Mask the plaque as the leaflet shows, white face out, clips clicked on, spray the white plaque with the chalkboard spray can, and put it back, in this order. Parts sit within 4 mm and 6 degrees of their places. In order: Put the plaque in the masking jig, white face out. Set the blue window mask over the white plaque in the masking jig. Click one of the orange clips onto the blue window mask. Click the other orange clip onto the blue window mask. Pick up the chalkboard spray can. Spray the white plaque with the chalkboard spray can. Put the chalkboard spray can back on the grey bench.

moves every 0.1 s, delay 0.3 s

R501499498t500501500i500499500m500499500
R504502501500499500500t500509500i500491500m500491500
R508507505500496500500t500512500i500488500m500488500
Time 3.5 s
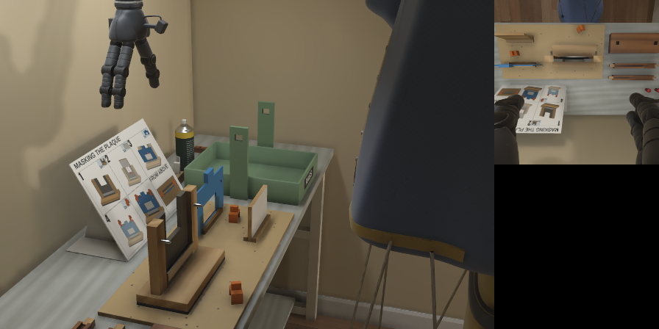C521 R437581579500600500465500406152t500408677i515590678m485590678e514469653

R514513511500493500500t500511499i500489499m500489499
R520518516500491500500t500508499i500490499m500490499
R525524520500488500500t500507500i500489500m500489500
R529529524500484500500t500506500i500488500m500488500e517512527
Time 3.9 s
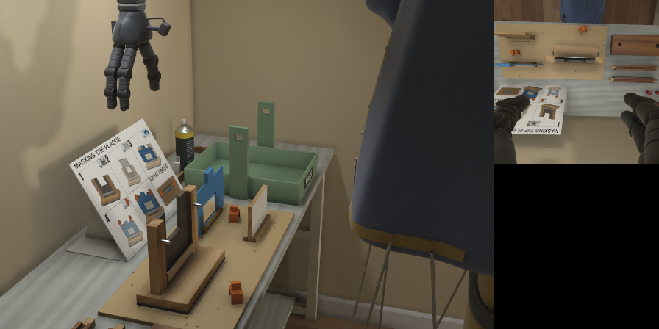C521 R439583581500600499468500405139t500418677i515580679m485580679e515470655

R533532527500480500500t500506500i500488500m500488500
R535533529501478500500t500507500i500488500m500488500
R536535530501477500500t500508500i500488500m500488500
R535535530500476500500t500508500i500488500m500488500e523519530
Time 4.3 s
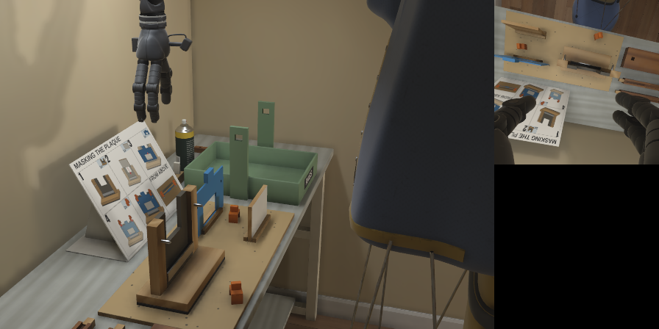C521 R450595591500600499487499401116t500427677i515566678m485566678e521474664

R535535530500475500500t500509500i500488500m500488500e525519530
R535535529500475500500t500509500i500488500m500488500e525520529
R536535529500475500500t500510500i500488500m500488500e526523529
R535535529501474500500t500510500i500488500m500488500e526523528
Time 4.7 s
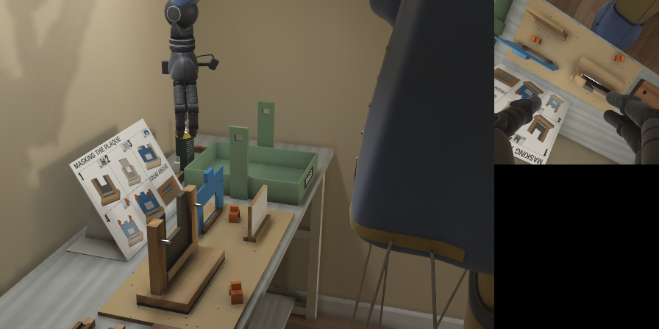C521 R464610604500600500522500402093t500436677i515552678m485552678e530481677

R535535530501474500500t500510500i500488500m500488500e527524527
R535535530501475500500t500512500i500488500m500488500e529526527
R535535530500476500500t500512500i500495500m500495500e533526527
R535535530500476500500t500512500i500495500m500495500
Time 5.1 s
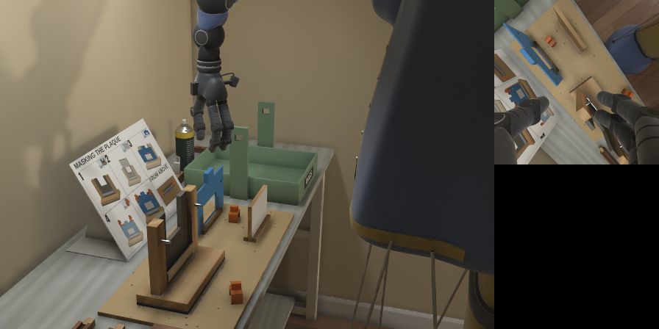C521 R479625617500600500556500417067t500448677i515538678m485538678e540489689

R535535529501477500500t500512500
R535536529501478500500t500501500i500498500m500498500
R532534526501480500500t500508498i500491498m500491498e537536523
R527531522500484500500t500505500i500499500m500499500e539545523
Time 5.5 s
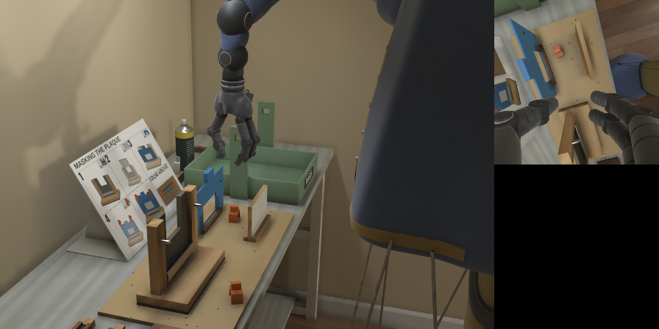C521 R493641630500600499581500442044t500463677i515529678m485529678e553499700

R521527517500488500500t500508498i500496499m500496499e535548520
R515524512501492500500t500514496i500492498m500492498e526543515
R508518506501495500500t500500501i500503501m500503501e514532508
R503512501t500497502e507522504
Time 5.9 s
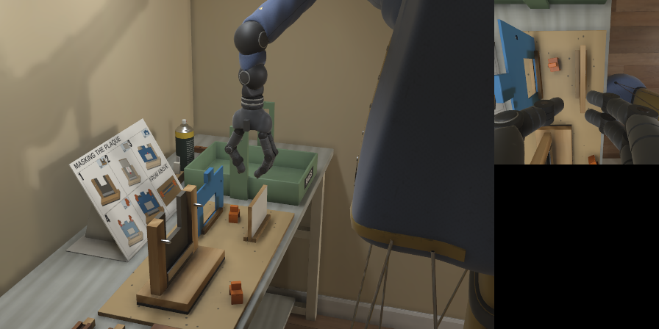C521 R504654641500600500593500463032t500469676i515524677m485524677e568514710

R500505499e506513503
R500501498
Ri500501500m500501500
hold
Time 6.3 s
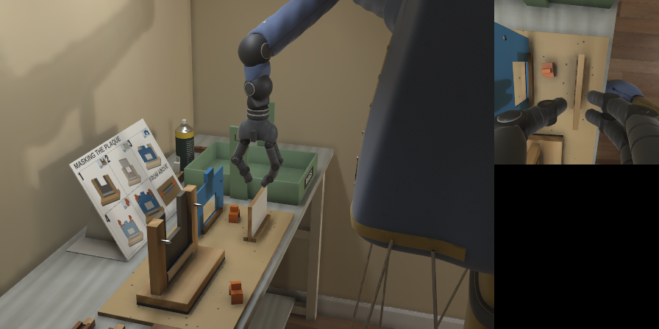C521 R509663645500600500596500471030t500473676i515525678m485526678e574528714

hold
hold
hold
R501497497
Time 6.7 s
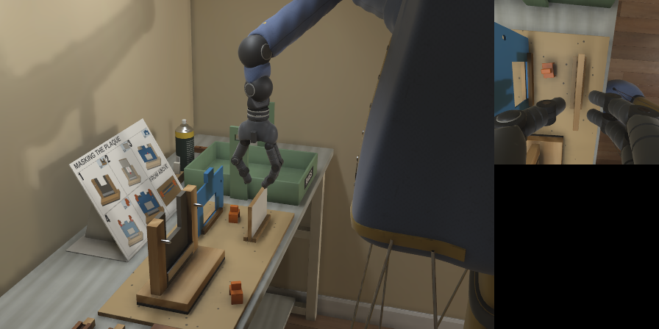C521 R509663644500600500596500471032t500472677i515527678m485527678e574529714

hold
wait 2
R500505498e505513503
R501513498e506523504
R502522499
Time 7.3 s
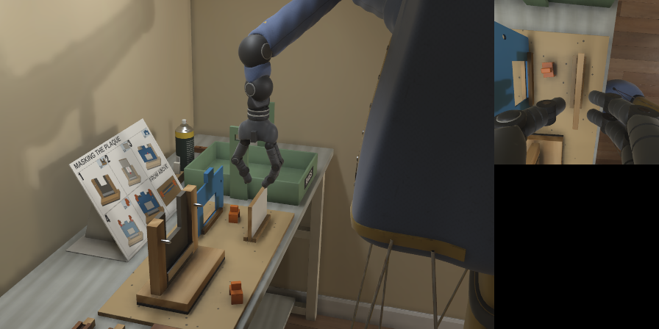C521 R509662644500600500596500471032t500472677i515527678m485527678e574529714

R502527500
R501526499
R500521498e503519502
R501514498
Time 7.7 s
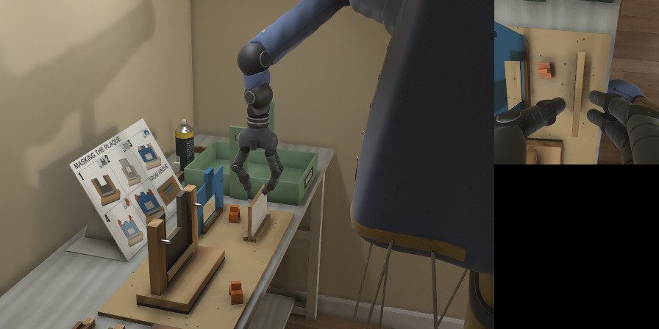C521 R509669644500600500596500471032t500472677i515527678m485527678e574535715

R501508499
R501503499e508511502
hold
hold
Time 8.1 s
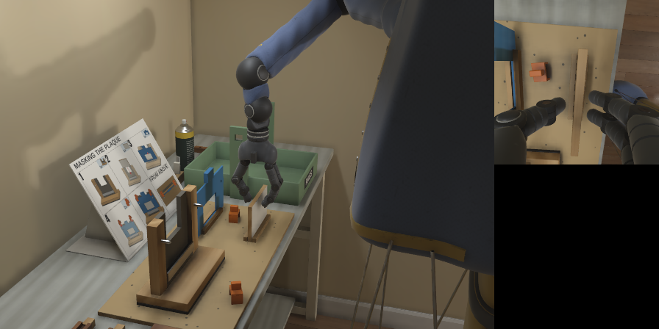C521 R509678644500600500596500471032t500472677i515527678m485527678e572542715

hold
Rt500504500i500495500m500495500
Rt500505500
Rt500505500i500495500m500495500
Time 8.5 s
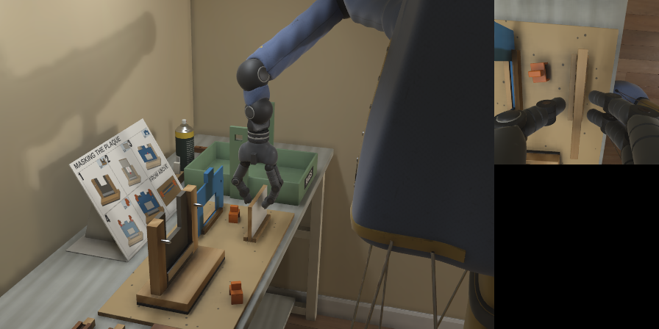C521 R509679644500600500596500471032t500472677i515527678m485527678e573544715

Rt500505500i500495500m500495500
Rt500505500i500495500m500495500
Rt500505500i500495500m500495500
Rt500505500i500495500m500495500
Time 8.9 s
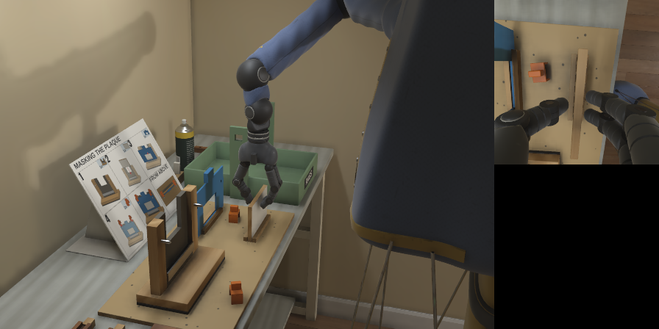C521 R509679644500600500596500471023t500477677i515522678m485522678e573544715

Rt500505500i500495500m500495500
Rt500505500i500494500m500495500
Rt500501500i500499500m500499500
Rt500511495i500491496m500491496
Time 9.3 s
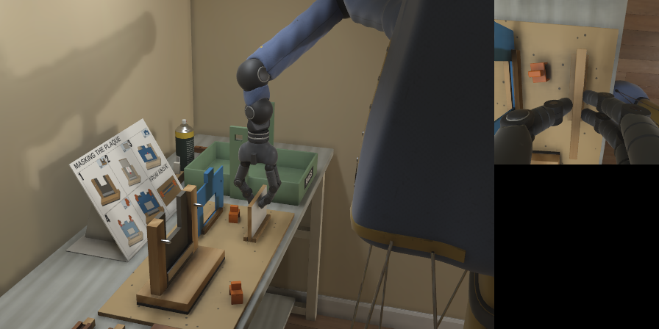C521 R509679644500600500596500471011t500483677i515517678m485516678e574544715

Rt500523488i500482491m500482491
Rt500530483i500476488m500476488
hold
R500496498t500529484
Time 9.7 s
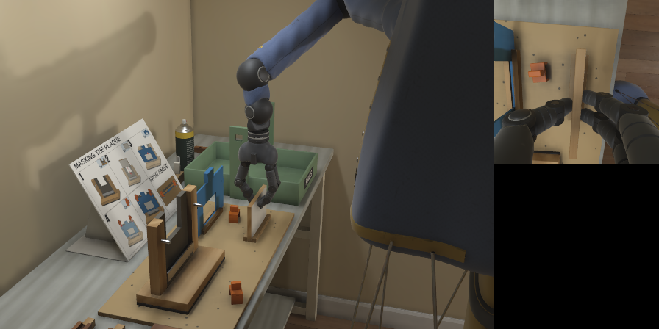C521 R509679644500600500596500471007t500485677i515515678m485514678e574544715

R500492498
R500486497
R498481492
R494477484
R489475472
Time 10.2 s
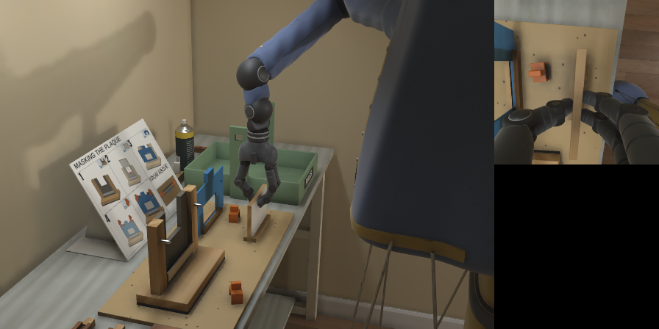C521 R509678644500600500596500471005t500486676i515514678m485514677e573544715

R486475462e462487489
R482477456e453486485
R479479454e450486482
R479482454500500499500
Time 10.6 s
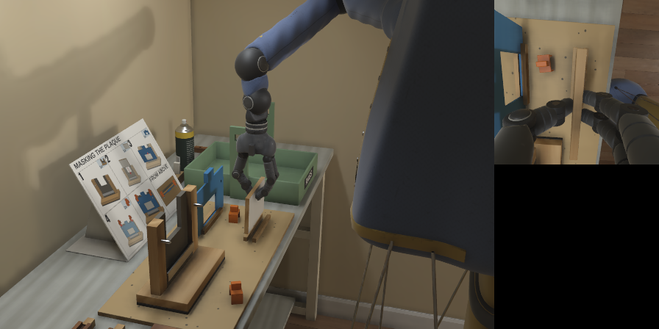C521 R506669638500600500596500471005t500486676i515514678m485514678e568540714

R478483454
R478486454499500499500
R477487454499500499500e453492472
R476487454e454491470
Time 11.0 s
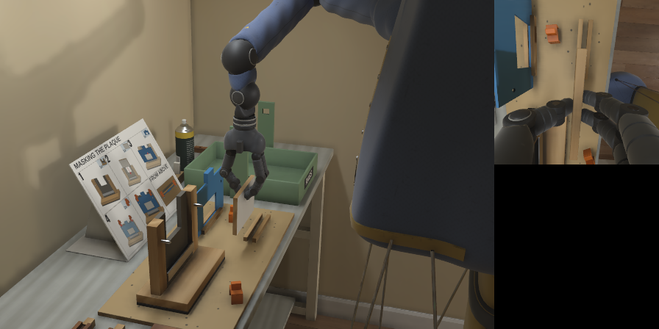C521 R498661620500600500596500471005t500486676i515514678m485514678e546534705

R474487453e455493468
R475488453e459495469
R475490453499500499500e458485462
R475493453e459478458
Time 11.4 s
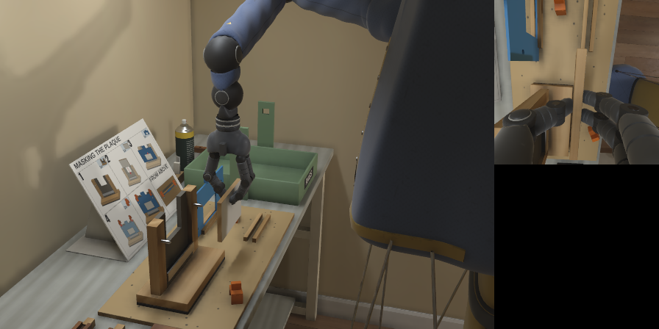C521 R490656603502600500596498471005t500486676i515514678m485514678e524530692

R475496456e464485461
R479509467
R482519481
R482518495
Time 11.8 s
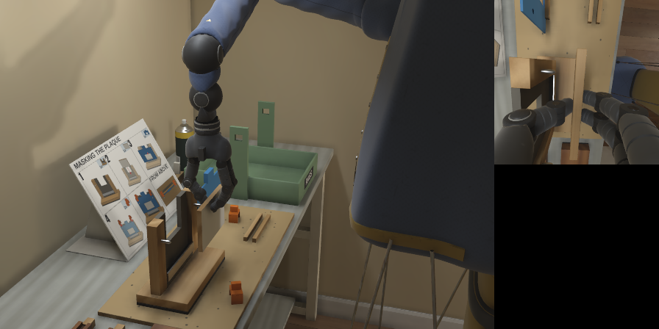C521 R477652581503600500596497471005t500486676i515514678m485514678e505524675

R480509503
R484501505
R490499502500500500500
hold
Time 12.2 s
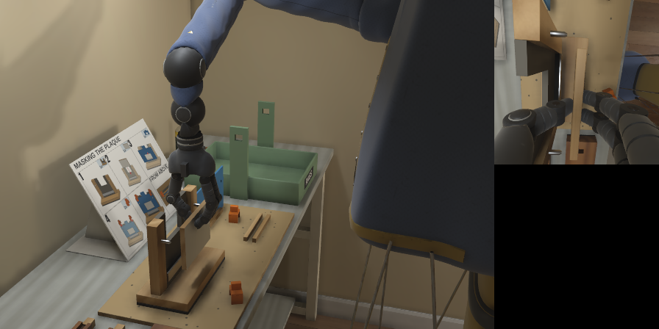C521 R470657572503600499596497471005t500486676i515514678m485514678e496527666

R499499498
hold
hold
hold
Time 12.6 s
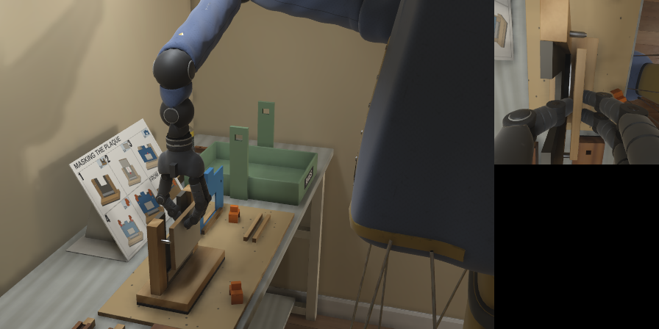C521 R464659574503600499596496471005t500486676i515514678m485514678e496528665

hold
hold
R501499499
hold
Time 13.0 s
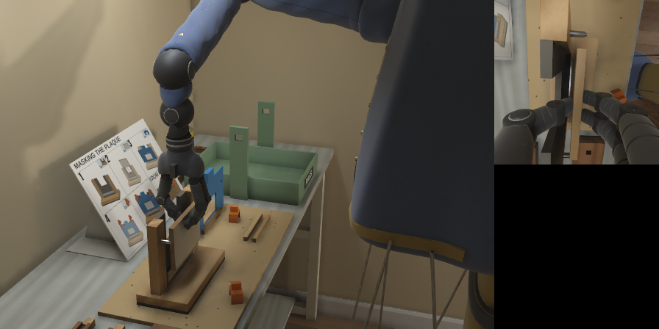C521 R464659574503600499596497471005t500486676i515514678m485514678e496528665

hold
R501498499
hold
R500499499
R498500499
R496500500501500501500
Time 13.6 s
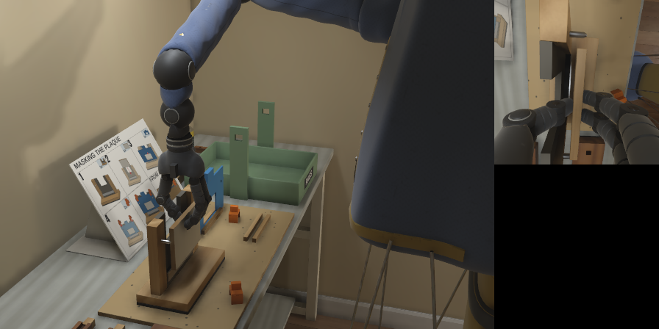C521 R464659574503600499596497471005t500486676i515514678m485514678e496528666

R495500500
R495499500500500501500
R496499500
R496499501e501497500
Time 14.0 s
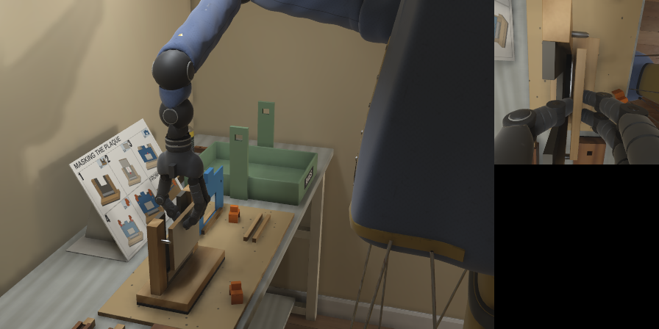C521 R463659574503600499596497471005t500486676i515514678m485514678e496528665

R495499501e500498499
R495498500
R495498500
R497500500
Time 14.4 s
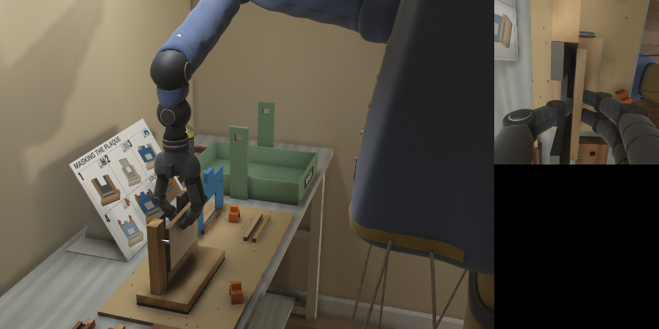C521 R461660575502600499596498471005t500486676i515514678m485514678e496528665

R498502499
R500503499
R500504499
R500504499
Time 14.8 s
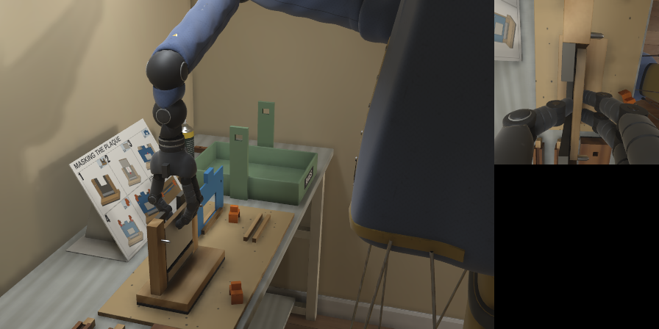C521 R458660576502600499596498471005t500486676i515514678m485514678e496528665

R500504498
R501504498
R501504498
R501503499
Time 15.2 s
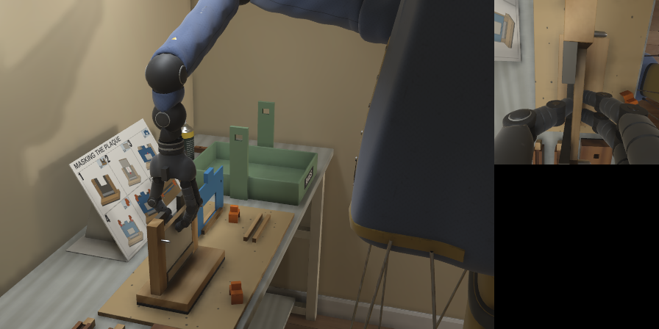C521 R458662576502600499596498471005t500486676i515514678m485514678e495529665

hold
hold
R500499499t500515493i500487495m500488495
R500498499t500500501i500499500m500499500
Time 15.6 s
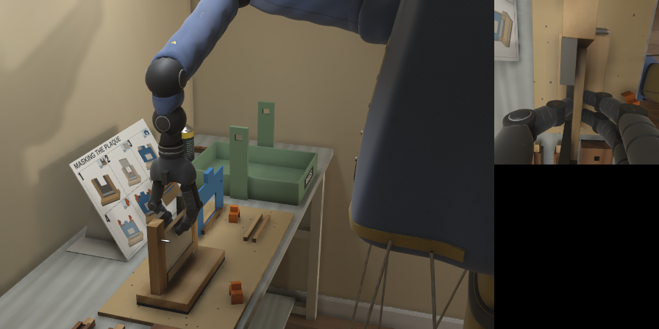C521 R458664576502600499596498471005t500486676i515514678m485514677e495531665

Rt500499500i500501500m500501500
R501498499t500498500i500502500m500502500
R501495499t500497499i500503499m500503499
R500489499t500492500i500508500m500508500
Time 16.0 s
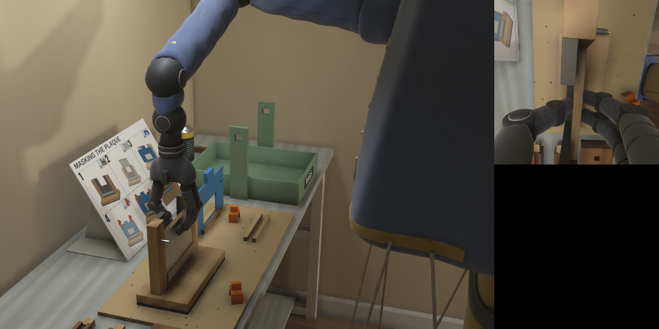C521 R458664576502600499596498471006t500486676i515514678m485514678e495531665

R500480498t500487500i500512500m500512500
R501472499
R502463504t500494500e511475507
R503458512i500502500e517469511
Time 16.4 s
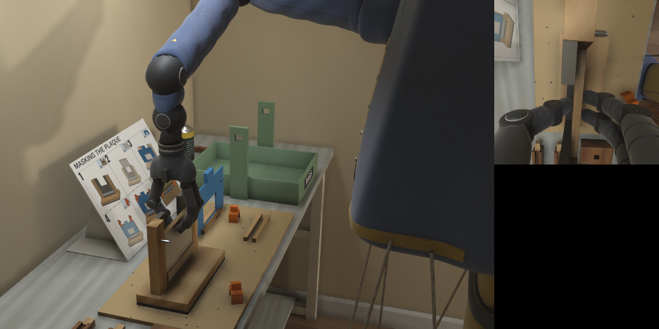C521 R458662576502600499596498471015t500481676i515519678m485518678e495530665

R505461525e526474521
R508469536500500500500
R509480546
R510488549501500500500
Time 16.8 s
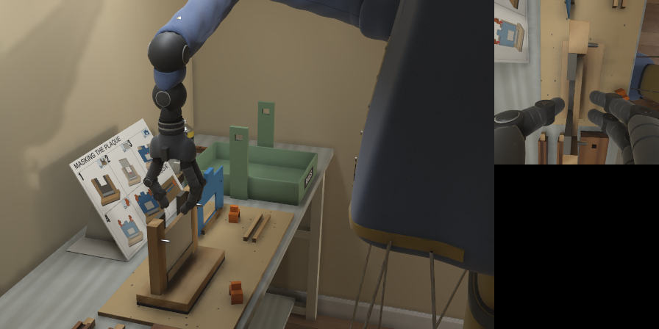C521 R458648578502600499596498471035t500470676i515528678m485528678e500519668

R511496550e538498531
R511500549e539500530
R510502550e540504530
R510503550501500501500e540507528
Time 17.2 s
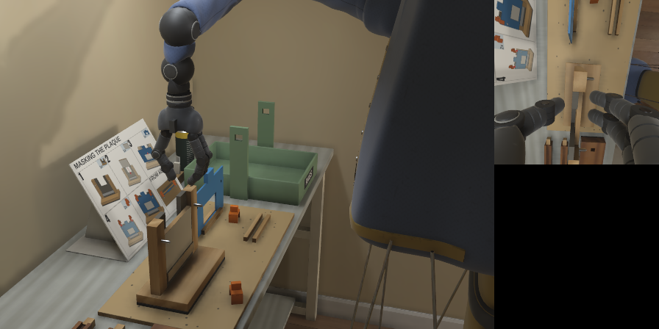C521 R461639594501600499596499471035t500470676i515528678m485529678e515514681

R511504550e541507527
R512505550e540508524
R511506550e539508522
R510506549e537509520
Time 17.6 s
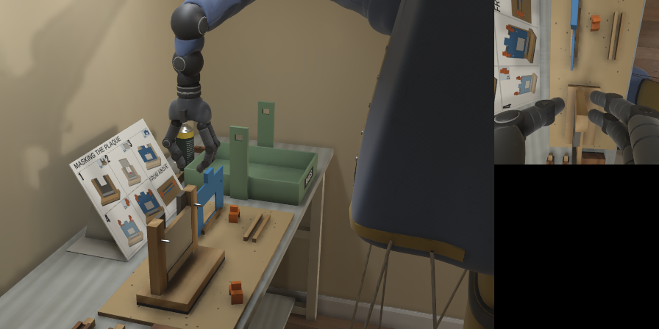C521 R465640618501600499596499471035t500470676i515528678m485529678e531515694

R509506546e534509517
R509508541e529510514
R507511530e522510511
R505512520e513509507
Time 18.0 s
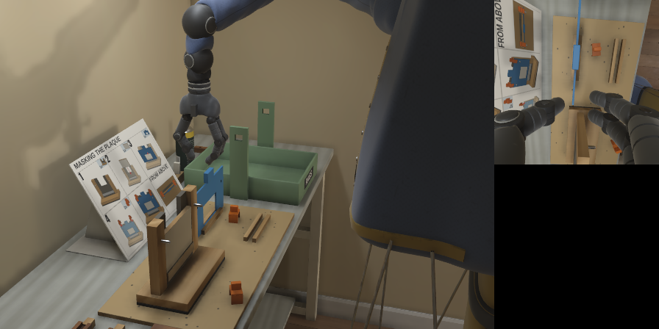C521 R470643640500600499596499471035t500470676i515528678m485529678e548518703

R502511509e504508503
R500507502e500506501
R500504498
hold
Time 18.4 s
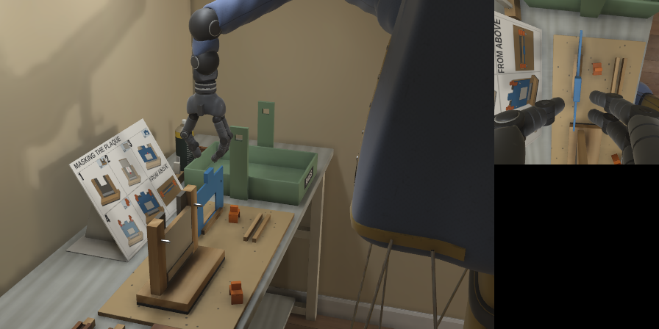C521 R473648654500600500596499471035t500470676i515528678m485529678e557521708

hold
hold
R501504498500500501500
R502510498
